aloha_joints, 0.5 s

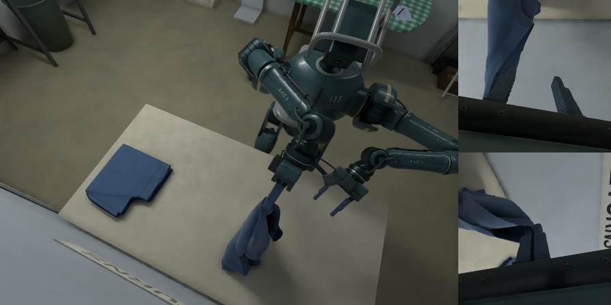R joints 139 0 -119 58 105 -74 -29, 612 -28 1328, 70 -13 -70, 70 -12 71, 2. L joints 117 64 -105 136 52 -52 -113, 474 148 1148, 79 -36 -50, 41 91 -1, 58. Torso joints 416. Base. Camera 822 -65 1915, -44 -16 -88, -41 91 4
[2.041, 1.113, -1.837, 2.371, 0.908, -0.901, -1.972, 0.53, 2.427, 0.007, -2.078, 1.015, 1.841, -1.293, -0.507, 0.02, 0.416, 0.000, 0.000, 0.000]

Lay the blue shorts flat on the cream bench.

[1.989, 1.220, -1.985, 2.176, 1.256, -0.416, -2.643, 0.53, 2.428, 0.007, -2.077, 1.015, 1.841, -1.294, -0.506, 0.00, 0.416, 0.000, 0.000, 0.000]
